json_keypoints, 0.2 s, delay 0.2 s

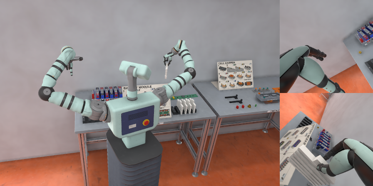R 397 -500 446, -1 0 -100, 54 84 0, 3, tips 14 28 104, 14 50 106, 5 38 53. L 400 299 527, 1 0 -100, -100 0 -1, 81, tips 13 10 103, 18 -89 104, 3 -90 105. Base. Camera -1148 555 1287, 76 -40 -52, -44 -90 4
{"right": {"points": [397.8, -499.8, 566.5, 390.4, -509.5, 446.5, 403.1, -489.8, 446.4], "thumb": [14.5, 27.9, 104.4], "index": [13.8, 49.8, 105.6], "middle": [5.0, 38.2, 52.5]}, "left": {"points": [399.1, 298.2, 647.0, 349.5, 298.6, 526.7, 450.1, 298.4, 527.3], "thumb": [12.7, 10.3, 103.3], "index": [17.8, -89.0, 104.3], "middle": [3.4, -89.5, 105.2]}, "base": [0.0, 0.0, 0.000]}

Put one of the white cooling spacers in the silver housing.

{"right": {"points": [473.7, -440.3, 548.5, 467.3, -447.6, 428.5, 479.9, -432.0, 428.6], "thumb": [16.2, 41.8, 100.0], "index": [15.8, 36.2, 100.2], "middle": [4.9, 37.7, 52.9]}, "left": {"points": [398.9, 298.9, 646.9, 349.2, 299.2, 526.7, 449.8, 298.9, 527.2]}}
